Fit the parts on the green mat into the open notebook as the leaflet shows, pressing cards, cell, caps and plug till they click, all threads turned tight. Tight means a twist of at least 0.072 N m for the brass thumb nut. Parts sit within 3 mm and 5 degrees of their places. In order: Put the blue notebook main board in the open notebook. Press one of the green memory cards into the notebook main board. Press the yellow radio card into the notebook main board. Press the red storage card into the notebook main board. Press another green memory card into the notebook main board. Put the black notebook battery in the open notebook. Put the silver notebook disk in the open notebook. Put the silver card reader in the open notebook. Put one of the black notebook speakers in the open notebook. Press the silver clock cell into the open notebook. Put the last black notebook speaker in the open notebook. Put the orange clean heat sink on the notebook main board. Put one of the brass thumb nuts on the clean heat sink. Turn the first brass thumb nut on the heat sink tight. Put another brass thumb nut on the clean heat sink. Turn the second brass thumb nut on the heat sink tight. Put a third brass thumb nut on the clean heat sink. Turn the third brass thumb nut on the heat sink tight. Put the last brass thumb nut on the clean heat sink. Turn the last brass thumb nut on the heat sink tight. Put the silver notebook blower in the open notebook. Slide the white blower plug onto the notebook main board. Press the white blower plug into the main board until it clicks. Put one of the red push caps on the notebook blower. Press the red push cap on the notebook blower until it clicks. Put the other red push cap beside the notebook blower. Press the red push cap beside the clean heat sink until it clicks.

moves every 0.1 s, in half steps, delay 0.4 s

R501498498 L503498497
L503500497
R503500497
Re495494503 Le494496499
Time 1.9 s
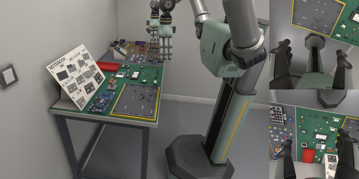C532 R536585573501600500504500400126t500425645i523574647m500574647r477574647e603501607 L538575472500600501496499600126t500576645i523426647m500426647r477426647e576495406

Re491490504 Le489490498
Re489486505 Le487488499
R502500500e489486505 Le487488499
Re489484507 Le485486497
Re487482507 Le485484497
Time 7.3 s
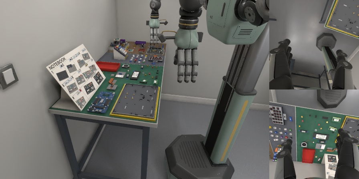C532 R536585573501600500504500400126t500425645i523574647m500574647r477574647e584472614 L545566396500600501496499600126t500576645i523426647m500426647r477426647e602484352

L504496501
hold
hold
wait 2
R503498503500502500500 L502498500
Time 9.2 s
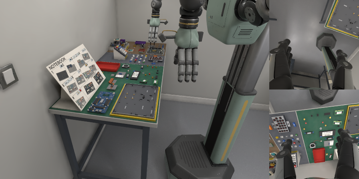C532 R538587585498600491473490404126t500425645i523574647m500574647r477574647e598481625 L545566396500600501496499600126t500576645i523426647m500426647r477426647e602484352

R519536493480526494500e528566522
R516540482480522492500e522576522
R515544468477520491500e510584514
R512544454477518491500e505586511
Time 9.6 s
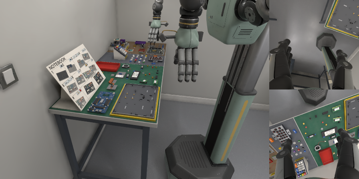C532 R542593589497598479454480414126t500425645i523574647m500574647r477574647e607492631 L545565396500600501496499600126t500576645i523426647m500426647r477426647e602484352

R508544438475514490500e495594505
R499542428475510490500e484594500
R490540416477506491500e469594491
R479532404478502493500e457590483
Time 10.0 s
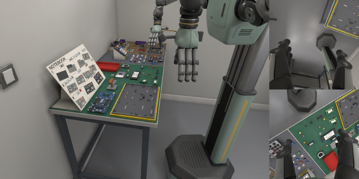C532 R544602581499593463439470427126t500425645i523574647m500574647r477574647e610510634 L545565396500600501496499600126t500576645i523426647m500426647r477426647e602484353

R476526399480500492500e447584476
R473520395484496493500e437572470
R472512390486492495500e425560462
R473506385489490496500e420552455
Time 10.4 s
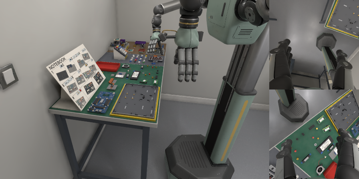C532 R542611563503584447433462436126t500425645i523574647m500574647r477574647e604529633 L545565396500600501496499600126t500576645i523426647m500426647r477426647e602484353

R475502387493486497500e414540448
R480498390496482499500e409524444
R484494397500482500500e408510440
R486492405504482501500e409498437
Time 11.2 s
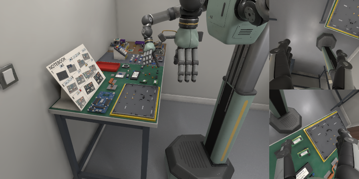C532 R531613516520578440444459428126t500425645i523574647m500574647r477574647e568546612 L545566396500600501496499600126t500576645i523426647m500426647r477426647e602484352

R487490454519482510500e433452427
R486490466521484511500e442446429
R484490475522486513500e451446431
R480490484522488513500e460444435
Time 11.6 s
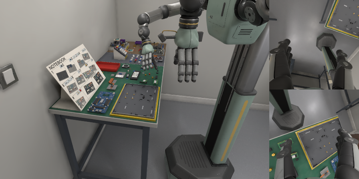C532 R529612501524585453457466417126t500425645i523574647m500574647r477574647e551539596 L545566396500600501496499600126t500576645i523426647m500426647r477426647e602484352

R477488491522490515500e464442436
R474486496522490515500e476442442
R475488500520492514500e479448445
R474486502518494514500e486450450
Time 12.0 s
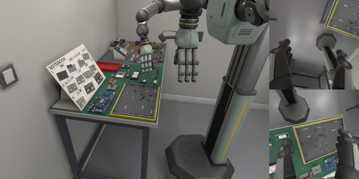C532 R524610495521593470470477408126t500425645i523574647m500574647r477574647e540527582 L545566396500600501496499600126t500576645i523426647m500426647r477426647e602484352

R475486506518494514500e488456458
R477484507515496513500e493460461
R480486509513498511500e496464464
R481486509511498510500e497472470
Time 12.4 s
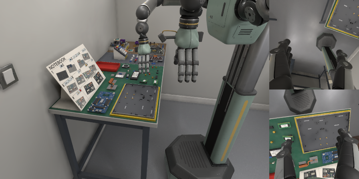C532 R518608494511598486477489403126t500425645i523574647m500574647r477574647e536515570 L545566396500600501496499600126t500576645i523426647m500426647r477426647e602484352

R485490508508498508500e498480476
R491492506506498507500
R495494505
R501496504502500501500
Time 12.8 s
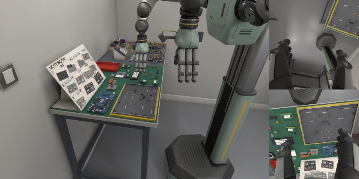C532 R512605496503600497480497402126t500425645i523574647m500574647r477574647e535507563 L545566396500600501496499600126t500576645i523426647m500426647r477426647e602484352

hold
hold
hold
hold
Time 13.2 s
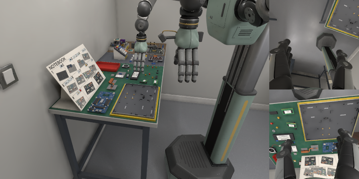C532 R511604497500600500481500402126t500425645i523574647m500574647r477574647e535505561 L545566396500600501496499600126t500576645i523426647m500426647r477426647e602484352

hold
R503498503
hold
R503498503
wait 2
Ri500501500r500501500
Ri500507497r500507497
Ri500516492r500516492
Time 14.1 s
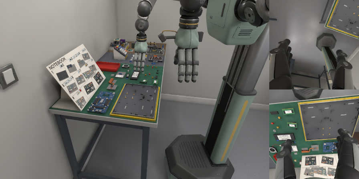C532 R511604497500600500481500402126t500425645i523574647m500574647r477574647e535505561 L545566396500600501496499600126t500576645i523426647m500426647r477426647e602484352

Ri500518490r500518490
Ri500520487r500520487
Ri500515490r500515490
Ri500510492r500510492
Ri500506495r500506495
hold
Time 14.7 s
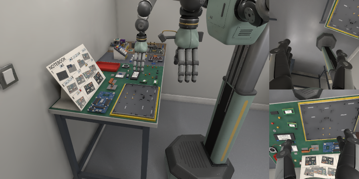C532 R511604497500600500481500402126t500425645i523592637m500574647r477592637e535505561 L545566396500600501496499600126t500576645i523426647m500426647r477426647e602484352

B501501501
B505508508
B511520519
B516533530
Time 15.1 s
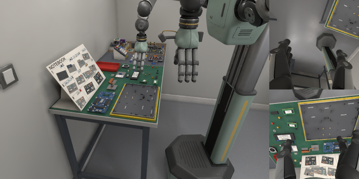C532 R511604497500600500481500402126t500424645i523602629m500574647r477602629e535505561 L545566396500600501496499600126t500576645i523426647m500426647r477426647e602484352

B521543540
B525550547
B527553550
B526553549
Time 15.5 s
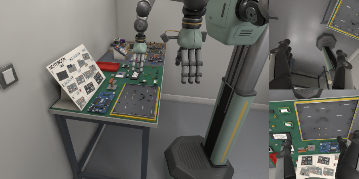C532 R507604484500600499486499401126t500424645i523603629m500574647r477603629e527505547 L547565385500600500491500600126t500576645i523426647m500426647r477426647e606484343

B524548545
B521543541
B516533532
B510521520
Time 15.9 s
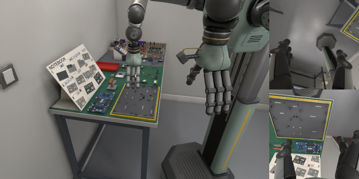C532 R499605438500600501501501400126t500424645i523603629m500574647r477603629e510505507 L553566345500600502476499597126t500576645i523426647m500426647r477426647e618484316

B505509509
hold
hold
hold
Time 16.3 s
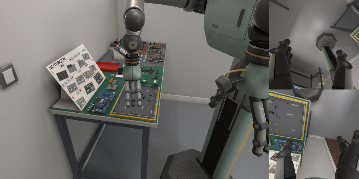C532 R499604409500600501511501401126t500424645i523603629m500574647r477603629e502504479 L562566322500600502466498594126t500576645i523426647m500426647r477426647e629484299

hold
hold
hold
hold
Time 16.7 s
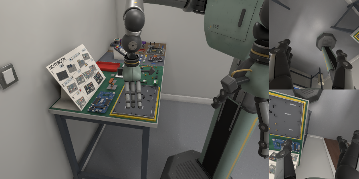C532 R498604411500600500511500401126t500424645i523603629m500574647r477603629e502504478 L562565324500600501466499594126t500576645i523426647m500426647r477426647e629484299

hold
hold
R486508523500502500500t500501500m500499500
R469520540500506500500t500505500m500495500
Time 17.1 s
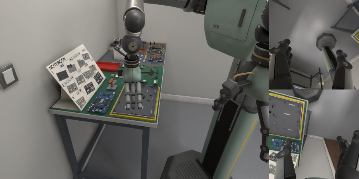C532 R499604408500600500512501401126t500424645i523603629m500574647r477603629e502505477 L562566322500600501466499594126t500576645i523426647m500426647r477426647e629484298

R452532557500510500500t500508500m500492500 L502500500
R443538570500510500500t500510500m500490500
R438538578500512500500t500510500m500490500
R438538580498512500500t500509500m500489500e498518550
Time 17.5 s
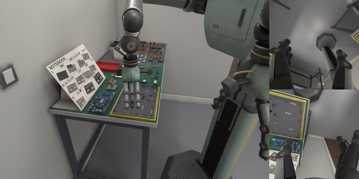C532 R495606413500600500509500400126t500426645i523603629m500572647r477603629e502506481 L562566323500600501466499594126t500576645i523426647m500426647r477426647e629484298

R440538576498512500500t500508499m500489499e499514544
R439538574500512502500t500506499m500489499
R438540576500512502500t500506500m500489500
R438540576500510500500t500507500m500489500
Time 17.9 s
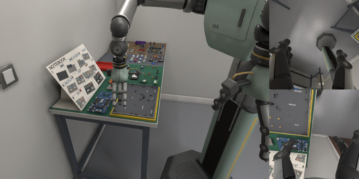C532 R482615429501600500501500400104t500437646i523603629m500559647r477603629e501510493 L562566322500600501466499594126t500576645i523426647m500426647r477426647e629484298

R438538576500510500500t500508500m500489500
R441538574500512500500t500509500m500488500
R445540572500512500500t500509499m500488500
R449540565500510502500t500509500m500495500
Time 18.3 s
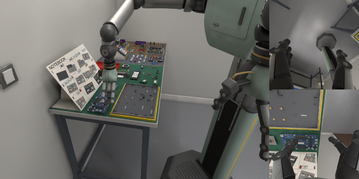C532 R467624445501600500492500400084t500444645i523603629m500546647r477603629e501515500 L562566322500600501466499594126t500576645i523426647m500426647r477426647e629483298

R463544545500508502500t500509500m500495500
R480544525t500509500
R493544512t500509500
R500540506t500502500e499524480
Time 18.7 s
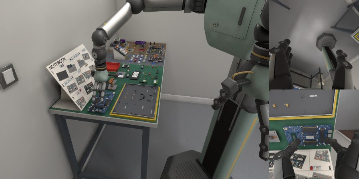C532 R454633460501600500484500401063t500453645i523603629m500534646r477603629e502522503 L562566323500600501466499594126t500576645i523426647m500426647r477426647e629483298

R502524502t500504500i500498502m500492499r500498502
Rt500501500i500500501m500499500r500500501
Rt500505500
Rt500503500m500499500
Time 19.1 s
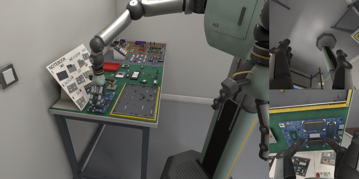C532 R452644464501600500482500402052t500462645i523603629m500532647r477603629e502528500 L562566323500600501466499594126t500576645i523426647m500426647r477426647e629484298

Rt500508499i500498502m500490498r500498502
R502500502t500502500i500501499m500502500r500501499
Rt500502500
Rm500507501
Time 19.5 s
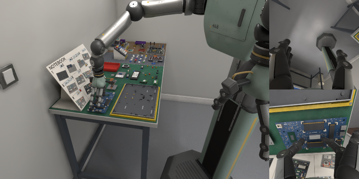C532 R451644463500600500482500402047t500465645i523602630m500529646r477602630e502528499 L562566323500600501466499594126t500576645i523426647m500426647r477426647e630484298

hold
hold
hold
hold
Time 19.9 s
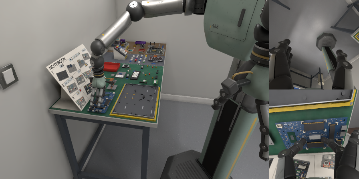C532 R451644463500600500482500402045t500467645i523601630m500530646r477601630e502529499 L562566323500600501466499594126t500576645i523426647m500426647r477426647e629484298

R502498500
hold
R502498500
hold
L502498502
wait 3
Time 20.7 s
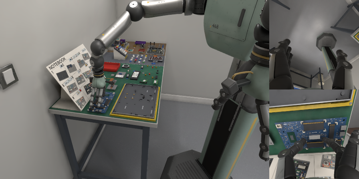C532 R451644463500600500482500402045t500468645i523601630m500531646r477601630e502529499 L562566323500600501466499594126t500576645i523426647m500426647r477426647e629484298

hold
hold
R502510498
R502520496
R502518498
R502512500
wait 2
R502500502
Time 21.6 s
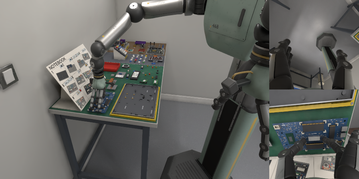C532 R451647463500600500482500402045t500468645i523601630m500531646r477601630e502531497 L562566323500600501466499594126t500576645i523426647m500426647r477426647e629484298

Rt500504500m500497500
Rt500505500m500495500
hold
Rt500505500m500495500
Rt500505500m500495500
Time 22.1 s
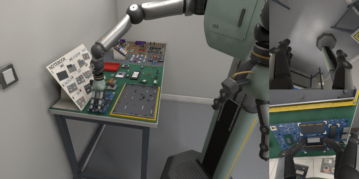C532 R451648462500600500482500402045t500468645i523601630m500531646r477601630e502532497 L562566323500600501466499594126t500576645i523426647m500426647r477426647e629484298

Rt500505500
Rt500505500m500496500
Rt500503499i500501499m500495499r500501499
Rt500509497i500499501m500487496r500499501
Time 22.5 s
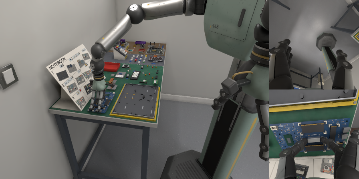C532 R451648463500600500482500402035t500472645i523601630m500525646r477601630e502532497 L562566323500600501466499594126t500576645i523426647m500426647r477426647e629484298

Rt500514495i500495504m500479492r500495504
Rt500515495i500493506m500478492r500493506
Rt500515495i500493506m500478492r500493506
Ri500494505r500494505
Ri500494504r500494504
hold
R502494502
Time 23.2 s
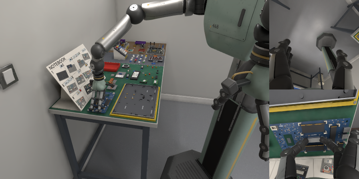C532 R451649462500600500482500402030t500475644i523596635m500523646r477596635e502532497 L562566323500600501466499594126t500576645i523426647m500426647r477426647e629484298

R502484502i500496502r500496502
R502468502i500495503r500495503
R504454502
R520452499i500495503r500495503
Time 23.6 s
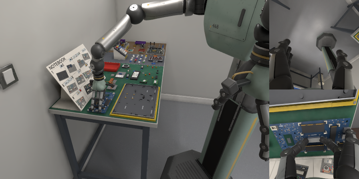C532 R451648462501600500482500402030t500475644i523589640m500523646r477589640e502532497 L562566323500600501466499594126t500576645i523426647m500426647r477426647e629484298

R546458497
R572472497
R586488496e507482543
R593496495
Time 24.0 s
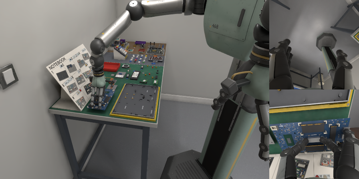C532 R453640462500600500482500402030t500475644i523585642m500523646r477584643e502526502 L562566323500600501466499594126t500576645i523426647m500426647r477426647e629484298

R595500495
R591500494
R584502496
R566508497
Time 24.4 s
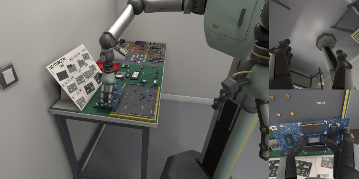C532 R471637461500600500482500402030t500475644i523584643m500523646r477582644e504521513 L562566323500600501466499594126t500576645i523426647m500426647r477426647e629484298

R540522499e498510494
R518524499
hold
hold
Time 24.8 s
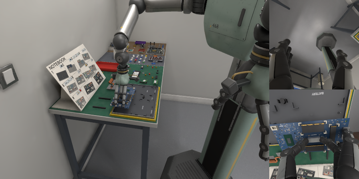C532 R488638460500600500482500402030t500475644i523584643m500523646r477582644e505523519 L562566323500600501466499594126t500576645i523426647m500426647r477426647e629484298

hold
hold
hold
hold
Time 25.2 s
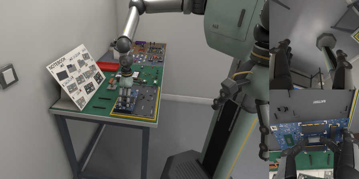C532 R490641460500600500482500402030t500475644i523584643m500523646r477582644e505524518 L561566323500600501466499594126t500576645i523426647m500426647r477426647e629484298

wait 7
R500506502498500496500
R498512502498502494500
R500514502498502496500
R502514500
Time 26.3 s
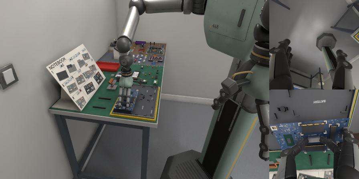C532 R490641460501600500482500402030t500475644i523584643m500523646r477582644e505524518 L562566323500600501466499594126t500576645i523426647m500426647r477426647e629484298

R502512500
R502510502
R502510502
R502508502
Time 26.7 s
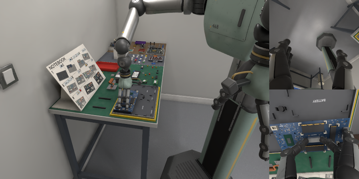C532 R490644460504600499481500402030t500475644i523583643m500523646r477582644e505526517 L562566323500600501466499594126t500576645i523426647m500426647r477426647e629484298

hold
hold
hold
hold
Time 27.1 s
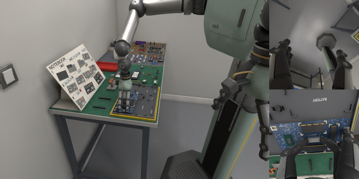C532 R490647460504600499481499402030t500475644i523583643m500523646r477582644e505528516 L562566323500600501466499594126t500576645i523426647m500426647r477426647e629484298

hold
R502500500t500507498i500499500m500488496
Rt500499500i500500501m500499500
Rm500501500
R502500502
Rt500499500i500500499m500501500
Ri500499500m500501500
Rt500496500i500501499m500503500
Ri500500501
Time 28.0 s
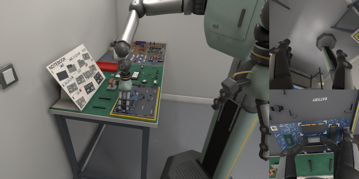C532 R490647460504600499481499402034t500473644i523584643m500525646r477582644e505528516 L562566323500600501466499594126t500576645i523426647m500426647r477426647e629484298

Rt500496500
hold
R502488502
R502464502i500497501
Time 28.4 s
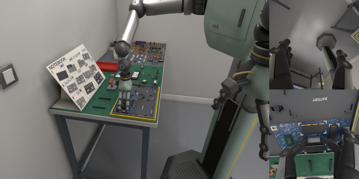C532 R490647460504600499481499402037t500471644i523585642m500527646r477582644e505528516 L562566323500600501466499594126t500576645i523426647m500426647r477426647e629484298

R506450506500494500500t500502500i500518486m500498500r500521485
R515454519500488500500t500501500r500520486
R526470534500480500500t500505499i500515489m500492498r500514490
R535486547500470500500t500502500i500508494m500499500r500507494e514482535
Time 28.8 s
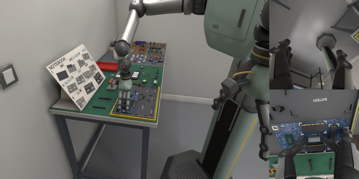C532 R490644460504600499481499402041t500469644i523583644m500528646r477582644e505526517 L562566323500600501466499594126t500576645i523426647m500426647r477426647e629484298

R542496553502464500500t500500501m500499500e519494543
R542500555500464502500t500503500i500500501m500496500r500501499e528508556
R542502557500464502500t500502501i500500499m500501501r500501499
R540498557500464500500t500502500m500497500
